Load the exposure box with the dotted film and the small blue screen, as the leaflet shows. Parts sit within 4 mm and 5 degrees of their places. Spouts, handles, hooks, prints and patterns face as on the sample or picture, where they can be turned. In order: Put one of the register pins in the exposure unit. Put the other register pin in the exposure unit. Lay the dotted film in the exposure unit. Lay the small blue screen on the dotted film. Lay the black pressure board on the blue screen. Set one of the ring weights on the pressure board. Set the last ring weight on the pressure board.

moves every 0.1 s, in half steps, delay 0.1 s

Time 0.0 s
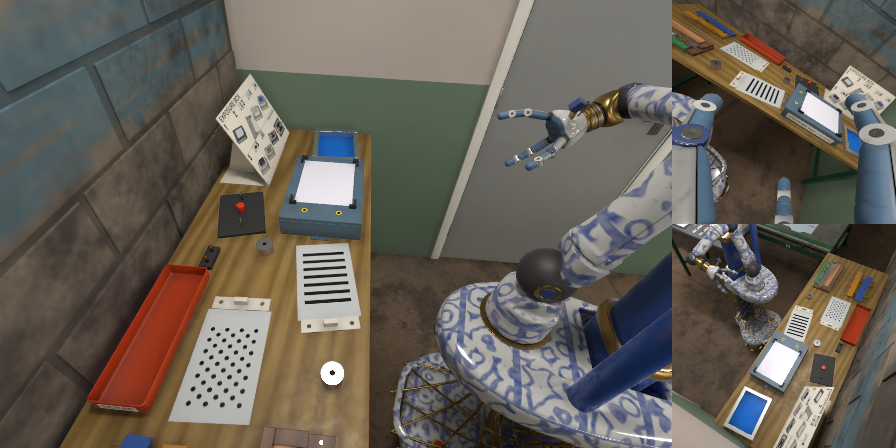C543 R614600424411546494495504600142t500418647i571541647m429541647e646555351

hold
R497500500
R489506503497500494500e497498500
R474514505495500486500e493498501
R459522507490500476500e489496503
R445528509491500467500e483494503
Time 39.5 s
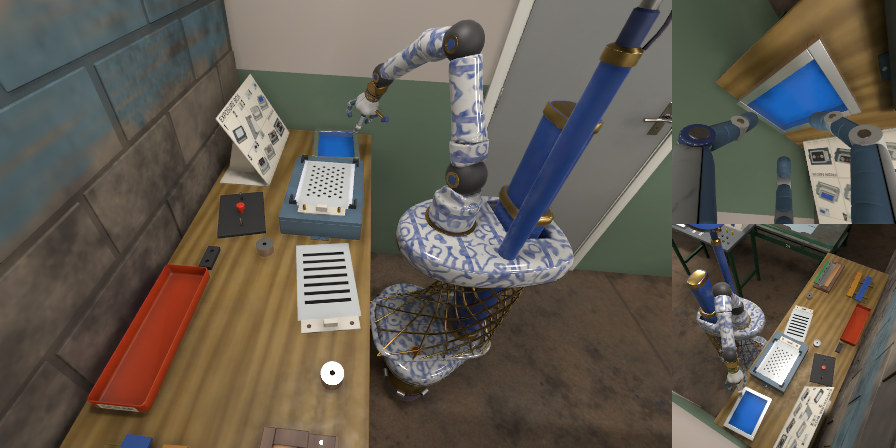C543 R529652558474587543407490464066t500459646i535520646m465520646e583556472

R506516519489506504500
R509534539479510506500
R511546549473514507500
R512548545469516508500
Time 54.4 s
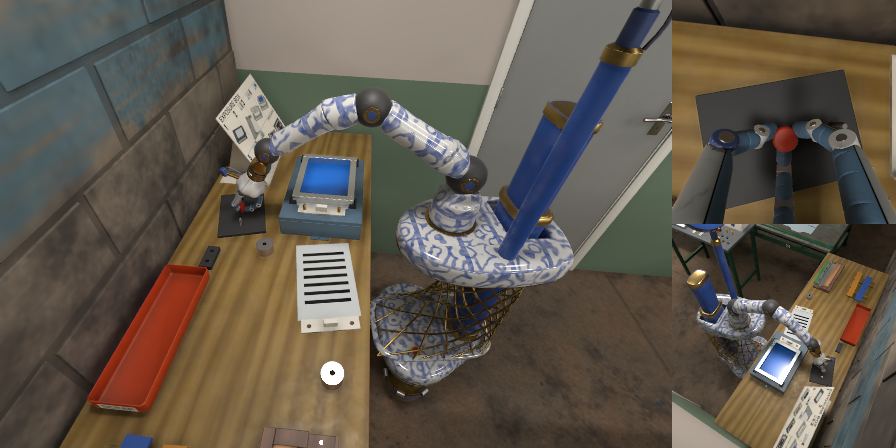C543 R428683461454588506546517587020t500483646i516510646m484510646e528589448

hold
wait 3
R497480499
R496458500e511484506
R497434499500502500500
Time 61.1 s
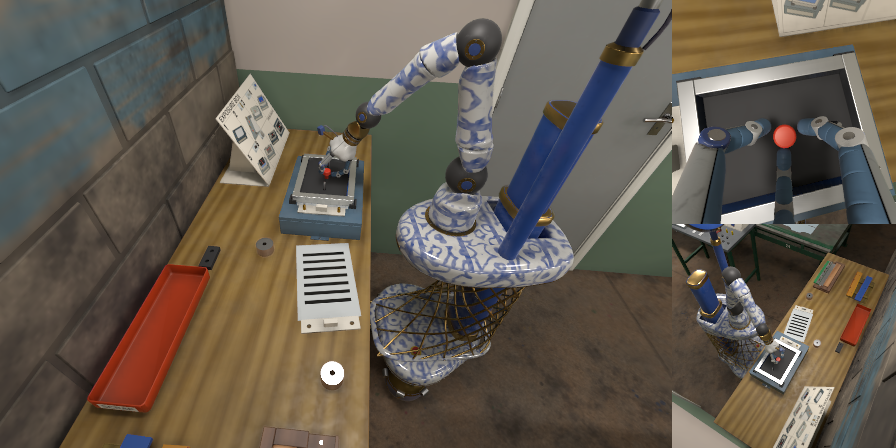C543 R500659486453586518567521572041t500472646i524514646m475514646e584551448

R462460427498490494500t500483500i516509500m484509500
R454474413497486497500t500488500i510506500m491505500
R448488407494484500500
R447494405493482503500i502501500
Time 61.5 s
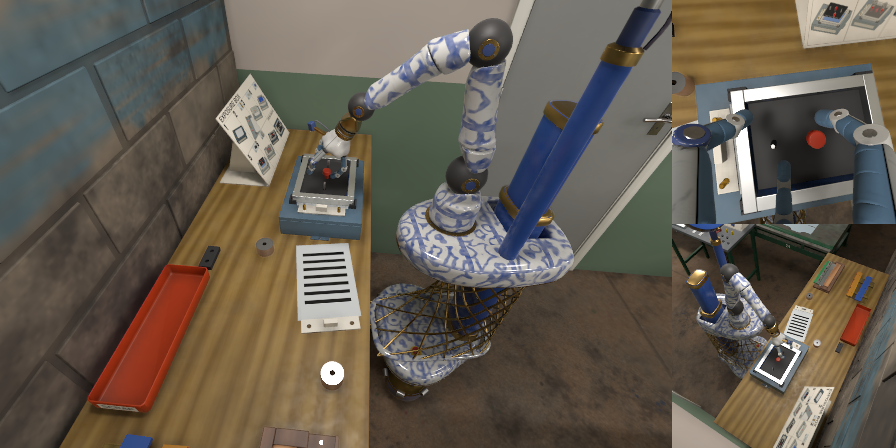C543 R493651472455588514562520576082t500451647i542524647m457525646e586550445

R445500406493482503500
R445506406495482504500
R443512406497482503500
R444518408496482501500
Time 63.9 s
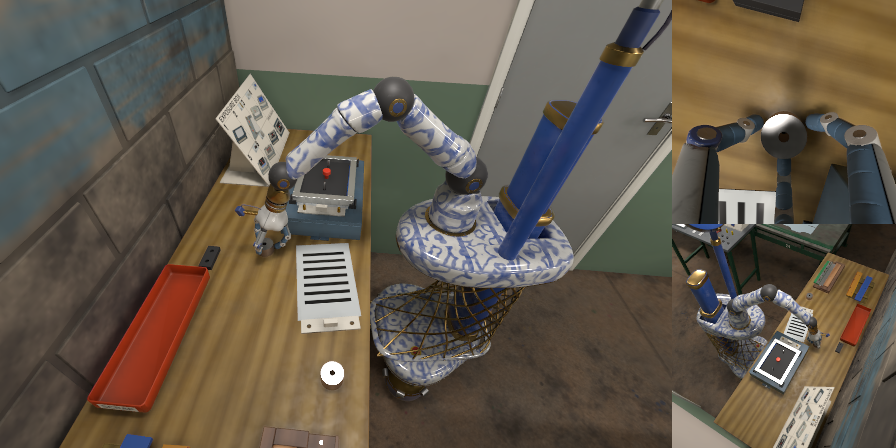C543 R454686420471596495534515593052t500467647i530517647m470517646e537578433

Rt500509496i488493495m512493495
Rt500518492i477487488m523487489
Rt500523490i472485485m527484486
Rm526485487
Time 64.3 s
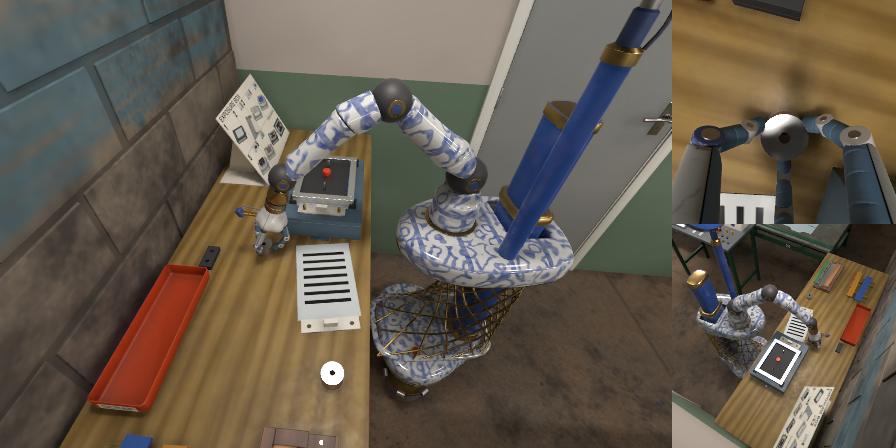C543 R453687420471596495534515593045t500470646i527515646m473515645e537578433

Rt500521491
hold
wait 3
R500480500
R503460501
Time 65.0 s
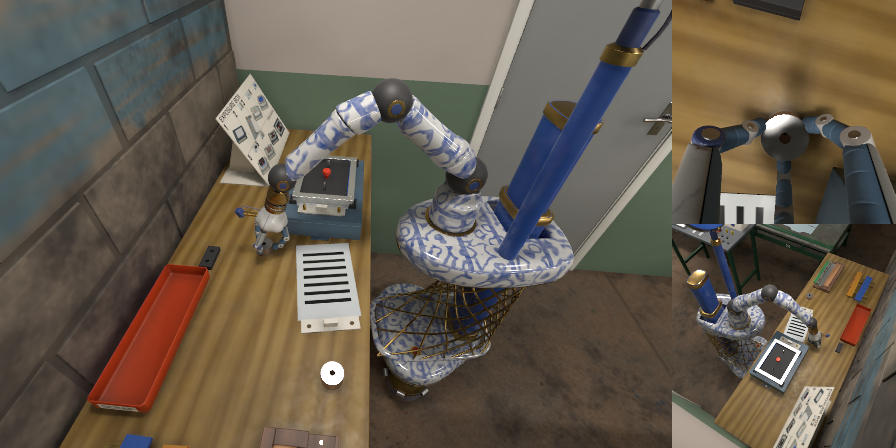C543 R454687420471596495534515593044t500471646i527515646m474515645e537578433

R508438510500502504500
R519424520499506509500
R531416535497510514500
R544418545496512517500
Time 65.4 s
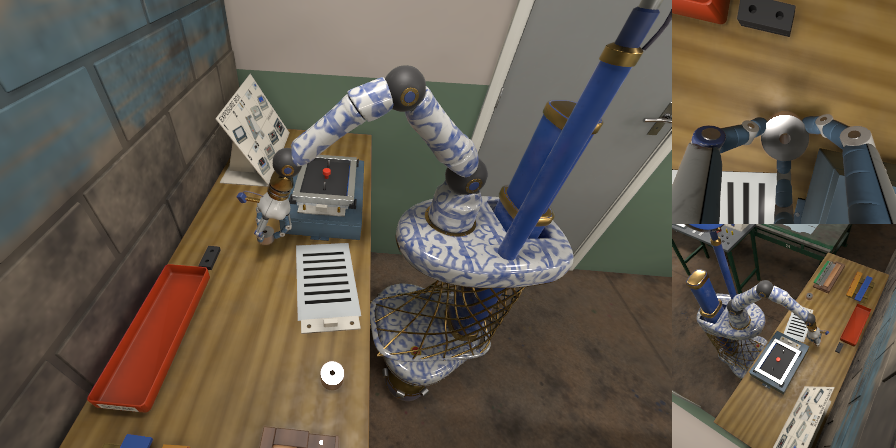C543 R456674423467594496536517592044t500471645i527515646m474515645e543571434

R552424555496516517500
R556432559497516514500
R558438563499516507500
R559444567499518503500
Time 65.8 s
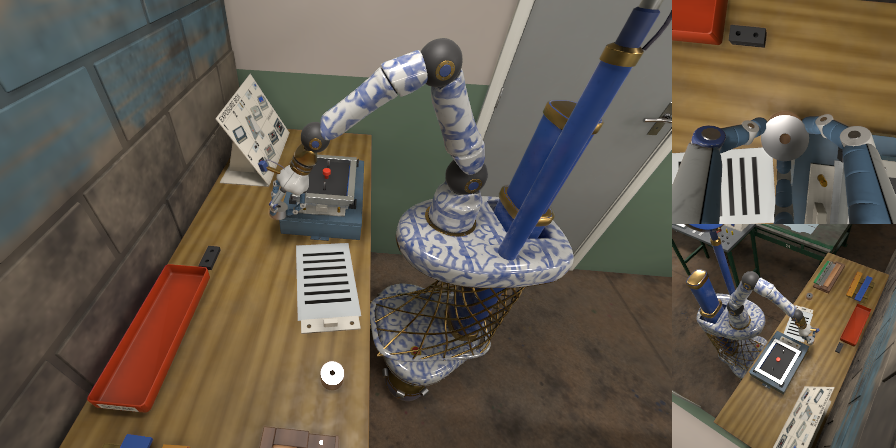C543 R467658435456590497543524587044t500471645i526515646m474515645e561559439

R560450569499518498500
R564454574500518496500
R564462574501518491500
R565468575501518487500i474483486
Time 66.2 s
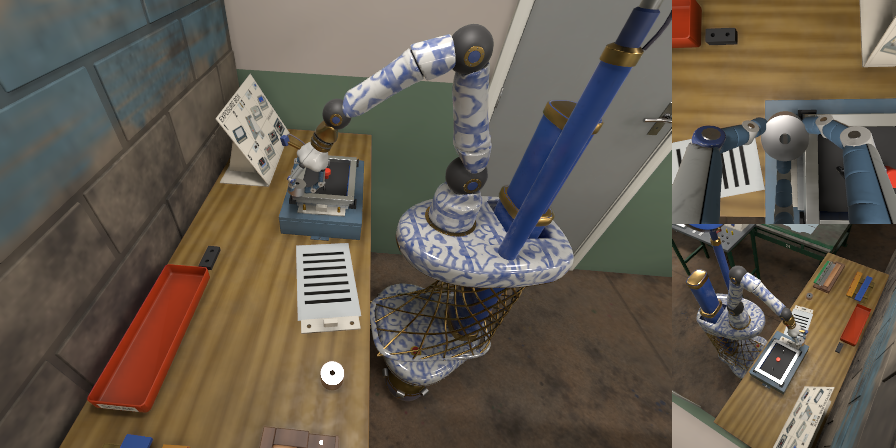C543 R480648450456590502555524580044t500471645i526516646m474515645e576552442

R564480574501516482500
R561492571501514482500
R551512562500512485500
R540526546499510487500
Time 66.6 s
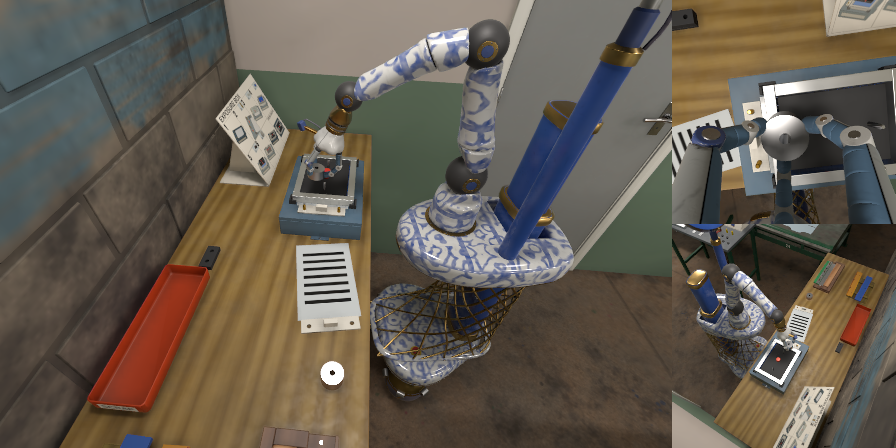C543 R493646465467594507565518574044t500471645i527515646m474515645e585551444

R525534529
R512534514500502496500
R507520506
R503504501
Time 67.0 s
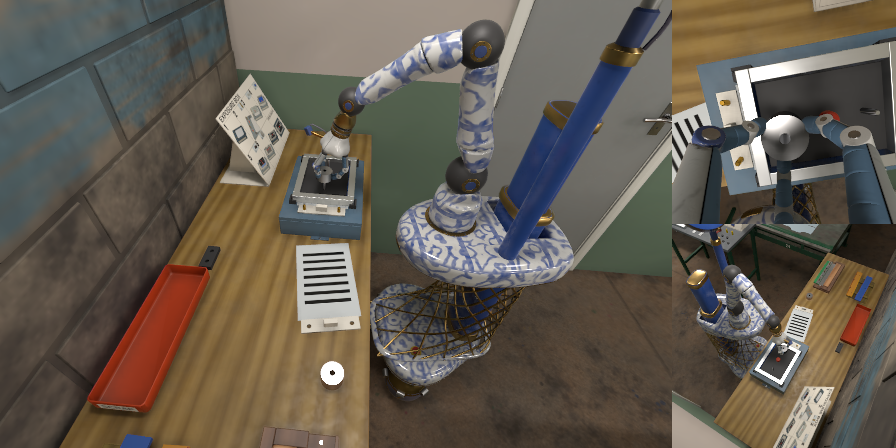C543 R498653470472596507569515571044t500471645i527515646m474515645e583551445

hold
hold
R500498500
R500502500
R499506498
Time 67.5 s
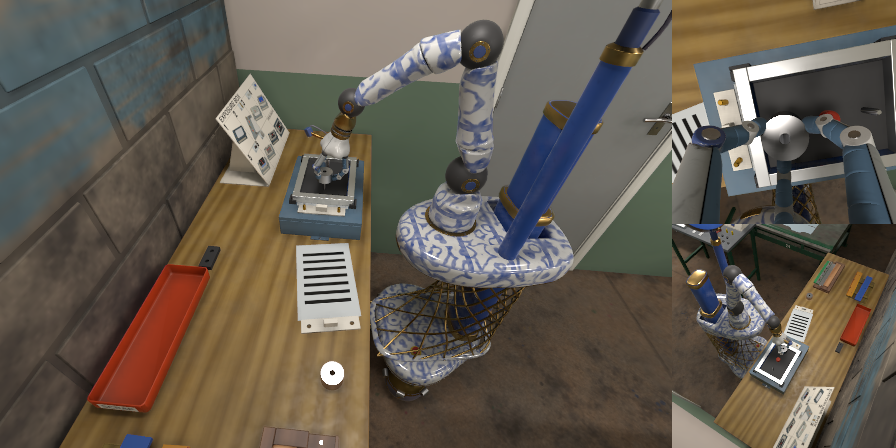C543 R498653470472596507569515571044t500471645i527515646m474515645e582551445

R500508496499500498500
R501508497
R500508500
R500508500
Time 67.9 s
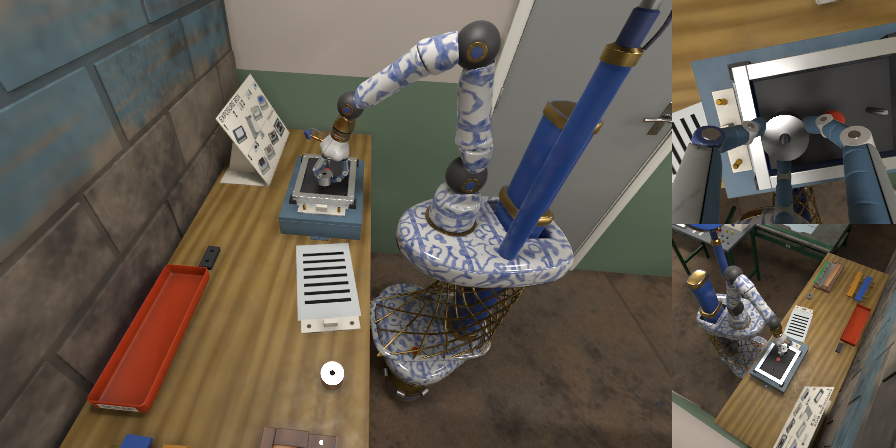C543 R498656470473596507569514571044t500471645i527515646m474515645e581551445

R502508499
R502508499
R500508500
R500508500
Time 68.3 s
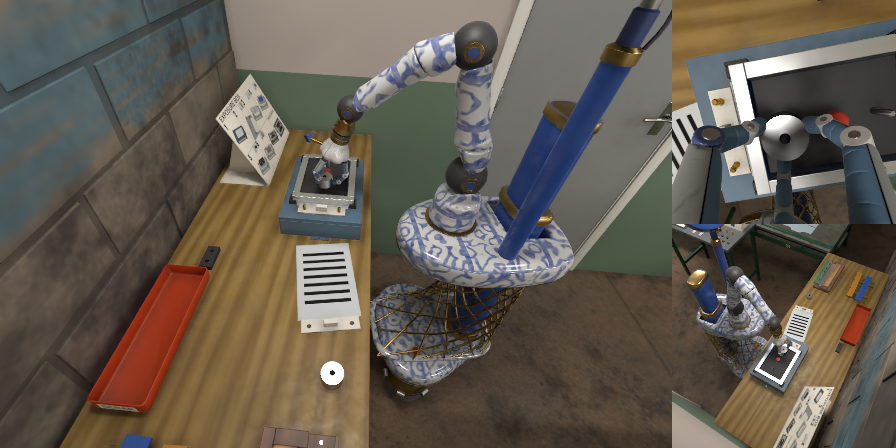C543 R498658470473596507569514571044t500471645i527515646m474515645e579552445

R502508499
R502508499
R500508500
R500508500
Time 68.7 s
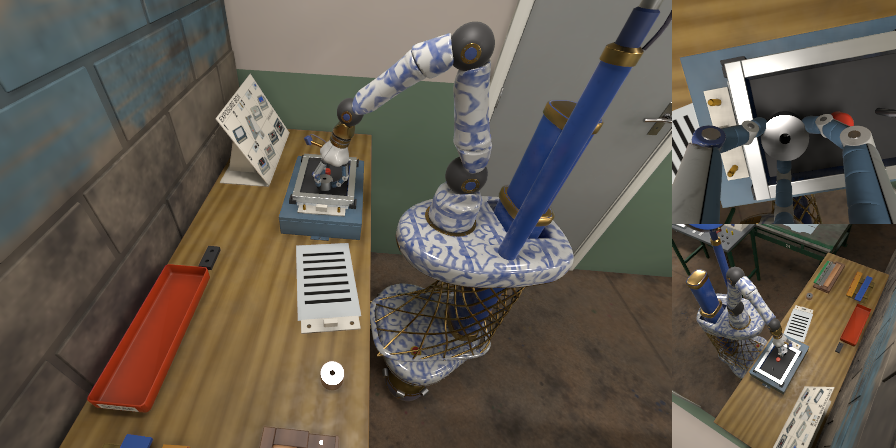C543 R498661469473596507569514571044t500471645i527515646m474515645e578552445

R502508499
R502510499
R500510500
R500504500
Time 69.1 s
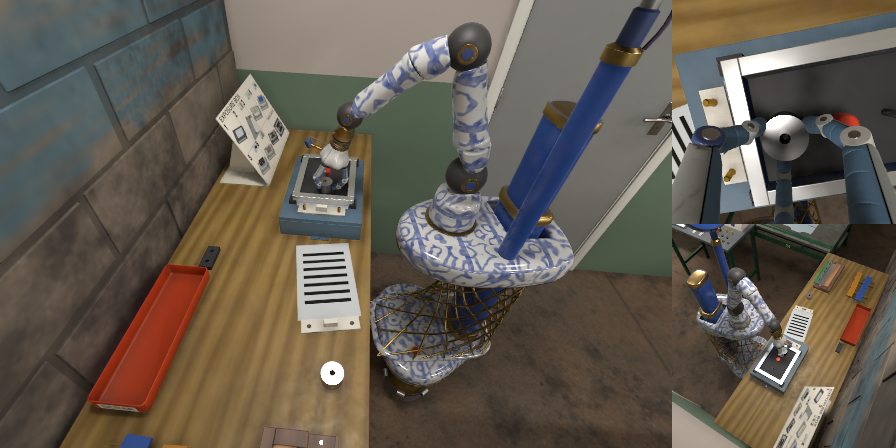C543 R498663469473596507569514571044t500471645i527515646m474515645e576553446

hold
hold
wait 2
Rt500516494i478487489m521489490
R500502500t500506498i491495497m509495497
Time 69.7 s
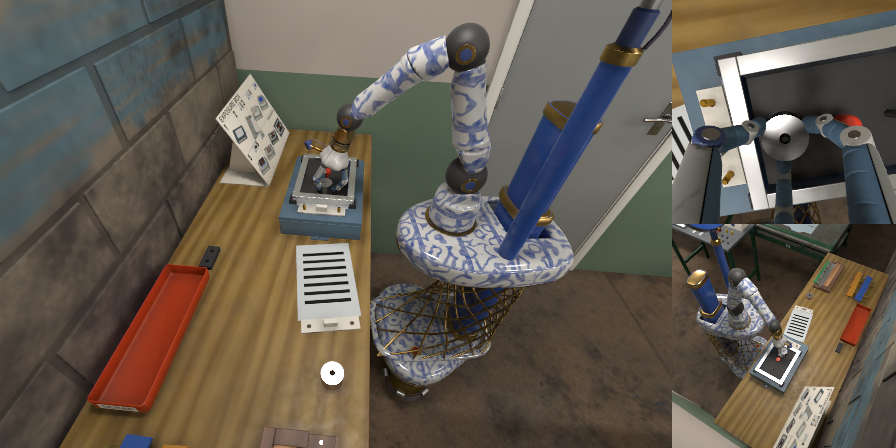C543 R498664469473596507569514571044t500471645i527515646m474515645e576553446

Rt500499500i501500500m499500500
Rt500499500i501501500m499500500
Rt500499500i501501500m498501500
R500496500t500498500i501501500m498501500
R502476499t500495500i503502500m496503500
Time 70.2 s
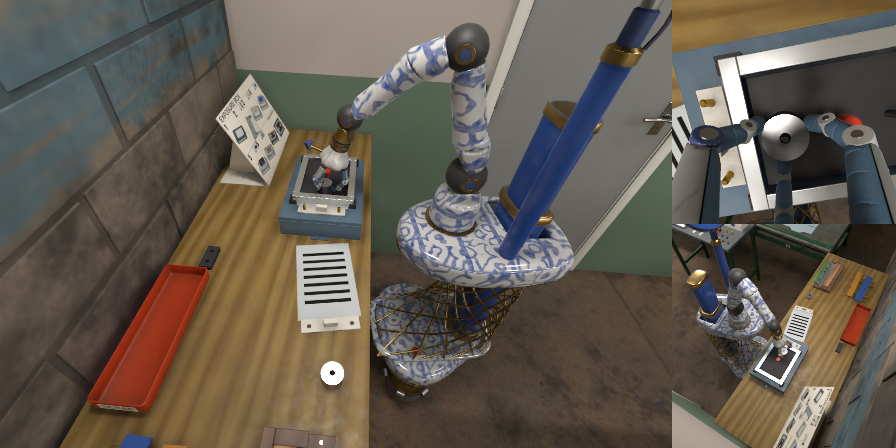C543 R498664469473596507569514571049t500469646i530516646m472516646e576553446

R503456497t500488500i509506500m491505500
R505446474501496504500t500484501i513508501m486508501
R507450448502490510500t500486501i512508501m487507501
R511466420502484516500t500491500i508505500
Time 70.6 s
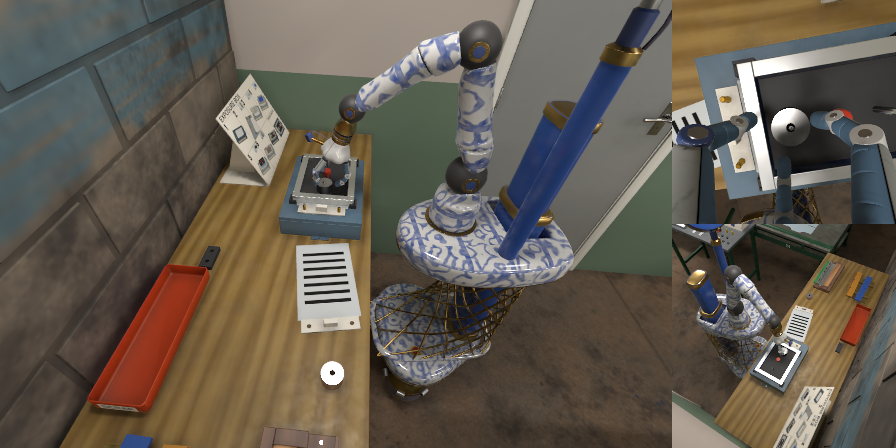C543 R499655466471595507567515572073t500455646i539522647m462522646e582551445

R511484403501480519500t500496500
R510498395497478520500
R511506392496476517500
R511508392494474513500
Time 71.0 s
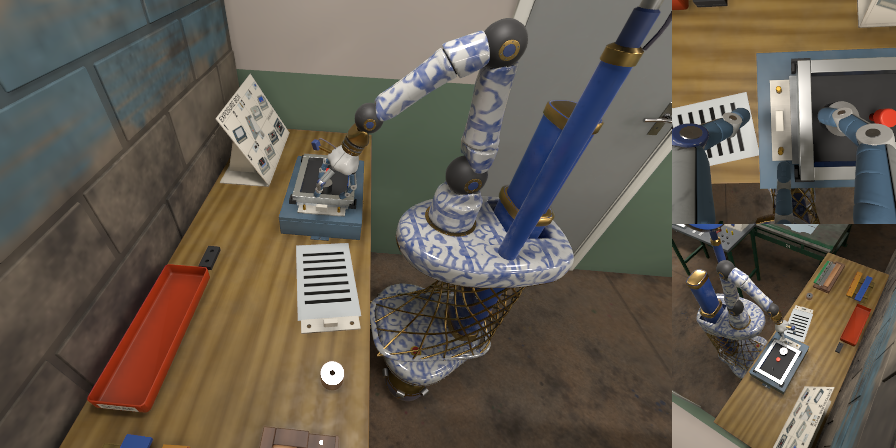C543 R500652448459591503555522580086t500449647i544526647m456525647e594549443

R509510393494472507500
R508510396494472502500
R509512393496472500500
R508514391498472501500
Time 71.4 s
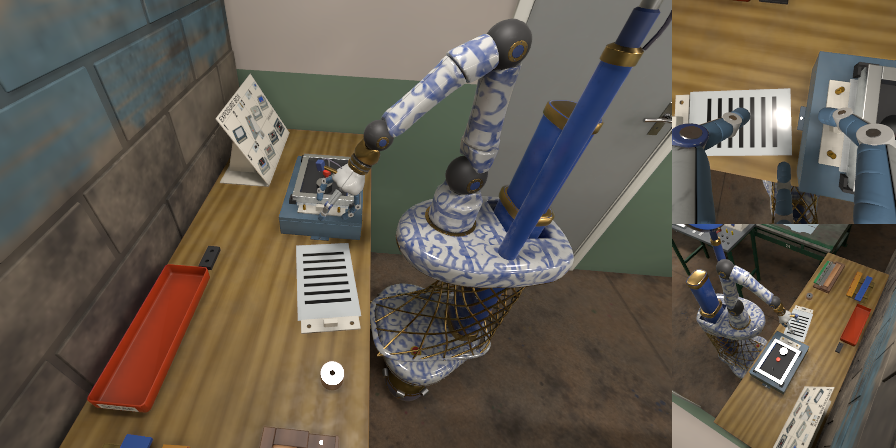C543 R502654425454588492537528588086t500449647i544526647m456525647e595549442

R506516392498472501500
R506516392498470501500
R507516394498470501500
R506518392500470500500
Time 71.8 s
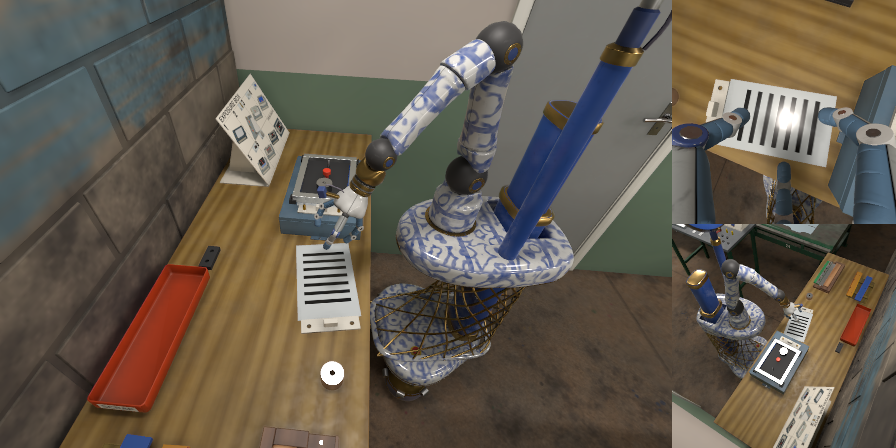C543 R504657399456588481516528595086t500449647i545526647m456525647e589550438

R506518392498470501500
R506520392499472503500
R507520394499472503500
R506522392501472502500
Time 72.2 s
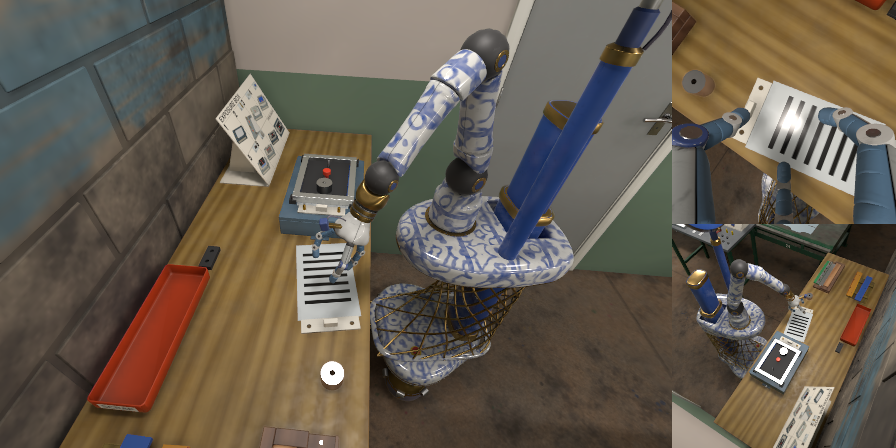C543 R505661376460588473496528596086t500449647i545526647m456525647e581552432

R505522395501474502500
R505522395504474499500e451528453
R505522395509476494500e446534451
R504522397512478491500e445542444
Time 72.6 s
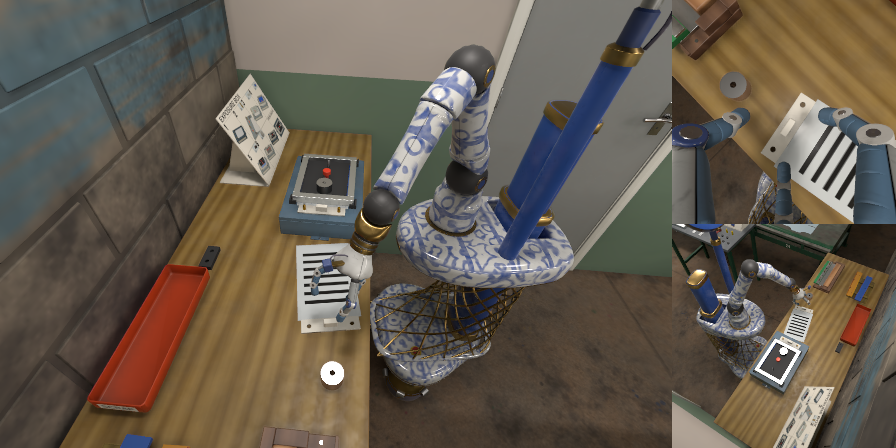C543 R507665356465588468479526594086t500449647i545526647m456525647e571557421

R503524400514478488500
R503522410513482488500
R500522425512486491500
R501520444509488494500
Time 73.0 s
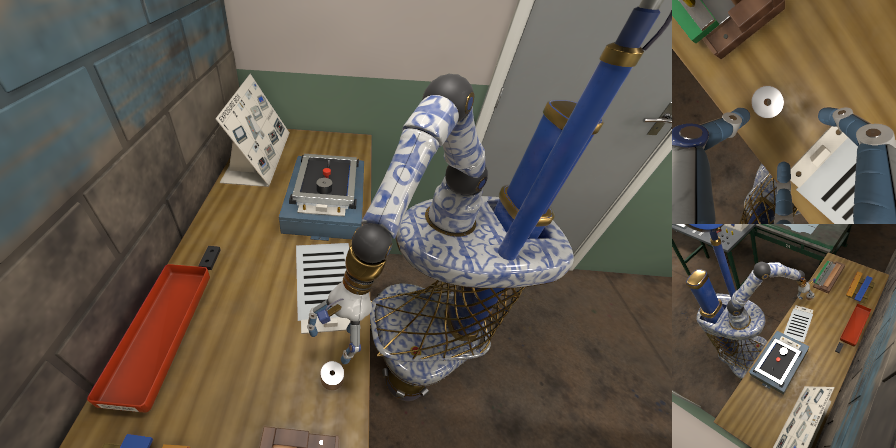C543 R508671334478594474466518592086t500449647i545526647m456525647e560567409

R501518459507492495500
R500510478
R499504492500498500500
hold
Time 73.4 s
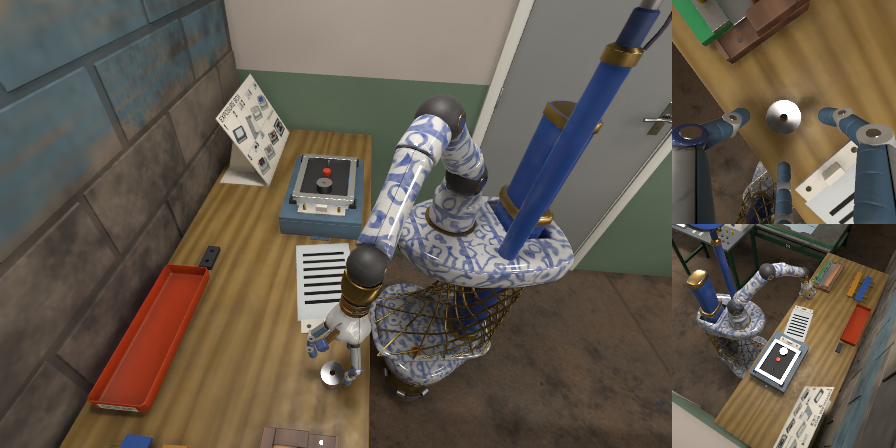C543 R508675326482596477462515591086t500449647i545526647m456525647e556574401

hold
R497516497t500503500i498499500m502499500
R493536492t500508500i493496500m507496500
R491546488t500512500i490494500m510494500
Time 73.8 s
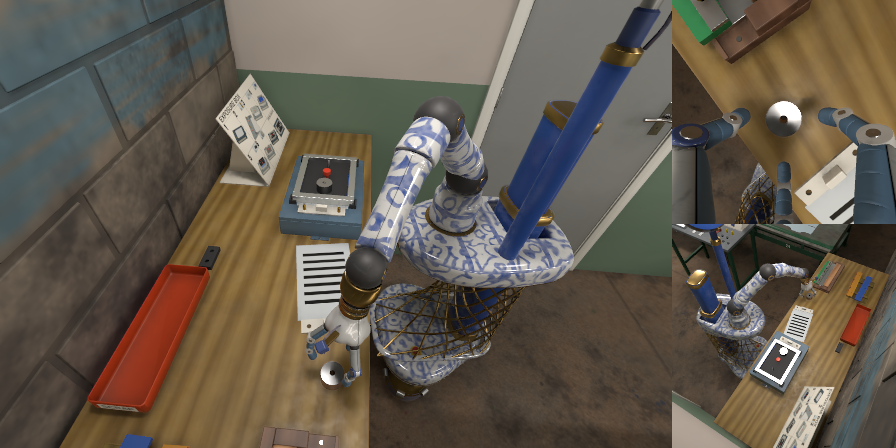C543 R508677326482596477462515591084t500450647i544525647m457525647e556575401

R491544488t500512500i490494500m510494500
R494534491t500512500i490494500m511494500
R495526493t500512500i489494500m511494500
R497514499t500511500i489494500m511494500
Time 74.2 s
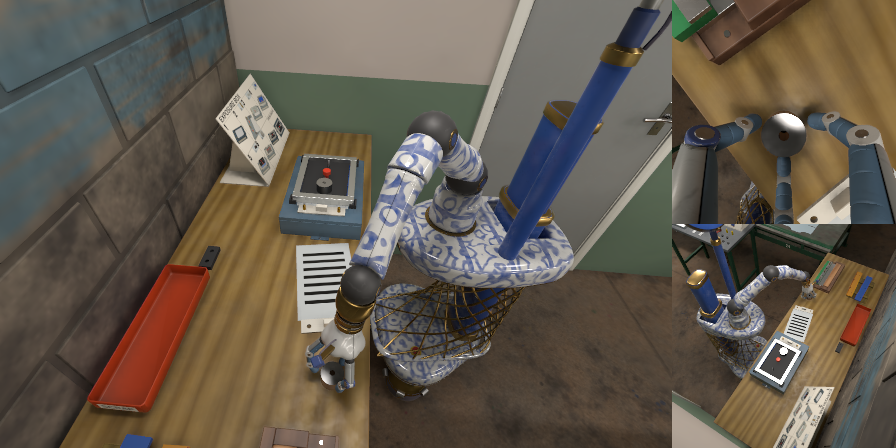C543 R506686324482596477462515591056t500465647i532519647m468518647e553580397

R498504501t500501500i494497500m505497500
Rt500502499i499499499m502499499
R500502500t500511496i487493495m513493495
Rt500521492i477487489m523487489
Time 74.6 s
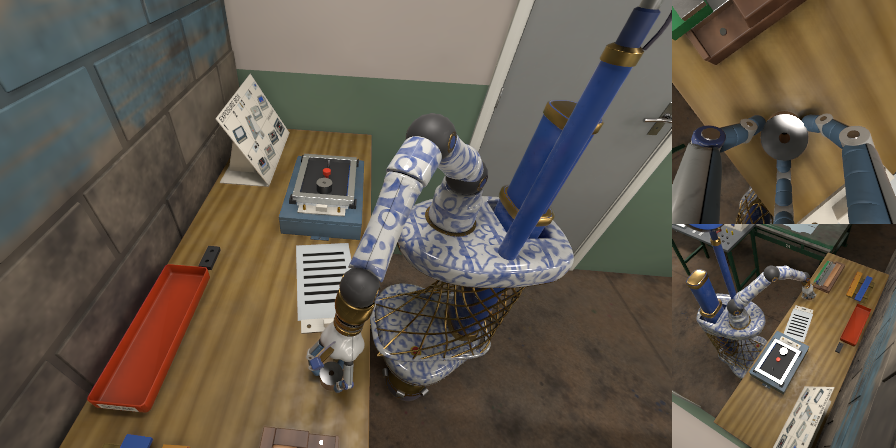C543 R506687323482596477462515591047t500468647i528515647m473516647e552581396

Rt500526488i469483483m530483483
Rt500525489m529483484
hold
Rm528484485
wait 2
R500480504
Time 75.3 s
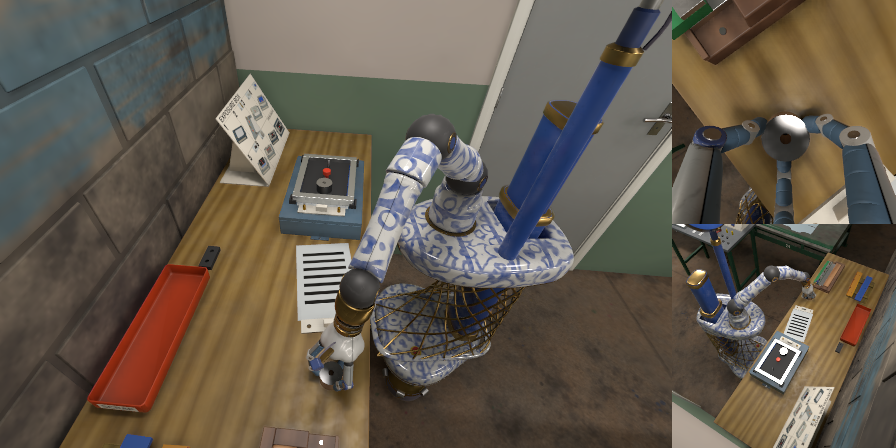C543 R506687323482596477462514591043t500471646i527515646m475515646e552581396

R499460513
R499446539494506502500
R499444567491510506500
R501448588488516509500
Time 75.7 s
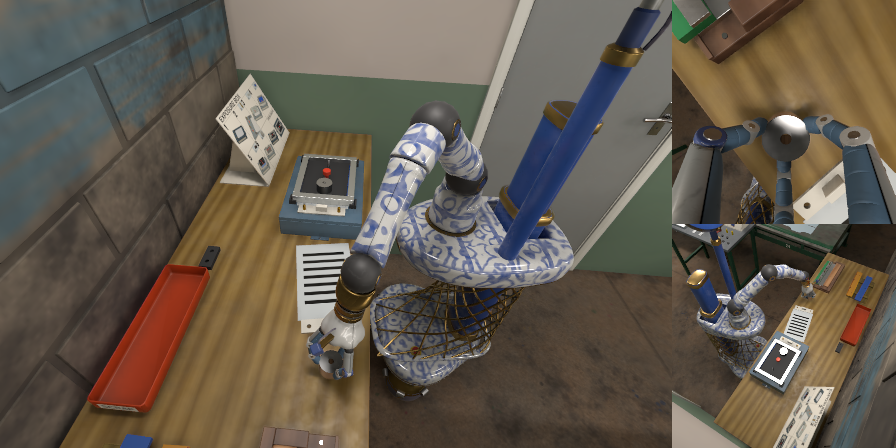C543 R505679329480595475464516592043t500472646i527516646m474515646e554576400

R500452601487520512500
R500458608487522510500
R500462608488522509500
R499466604491524506500
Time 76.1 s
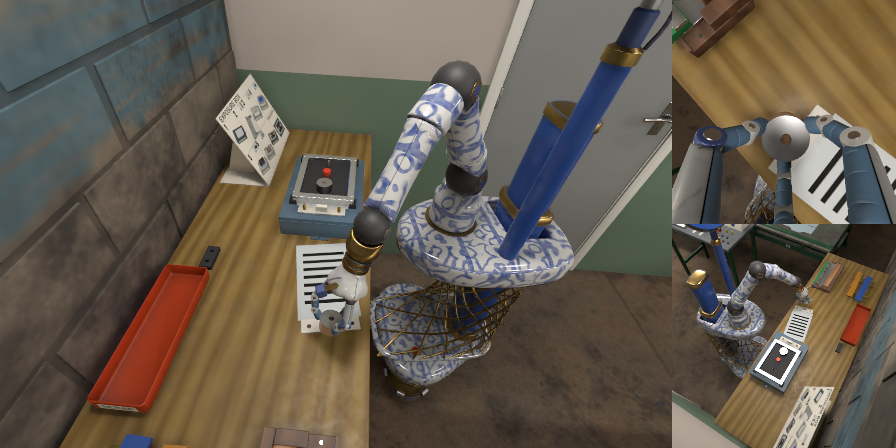C543 R505670350469590470476523594043t500472646i526516646m474515646e564562414

R497468607496526501500
R497470607499526498500
R497470607500526496500
R497470607500526496500t500522490i471481483m529484484
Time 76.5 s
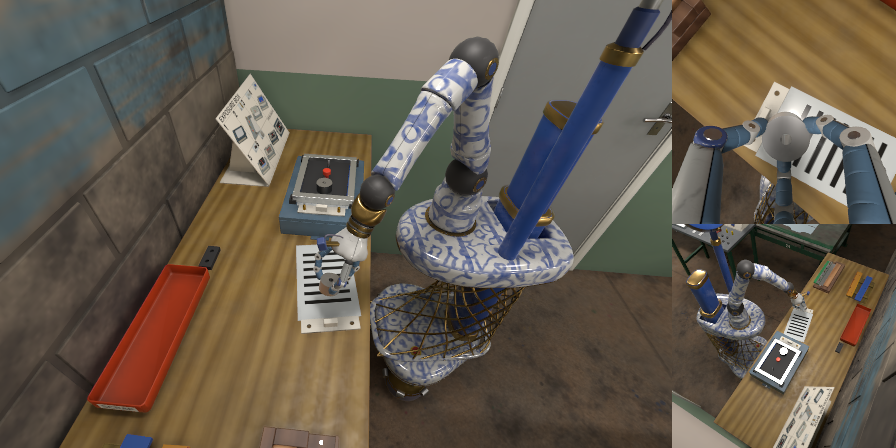C543 R504664372463589473493527596043t500472646i526516646m474515646e574555426

R497470607501528497500
R497472607501528497500
R497474607501528497500
R496476607501530497500
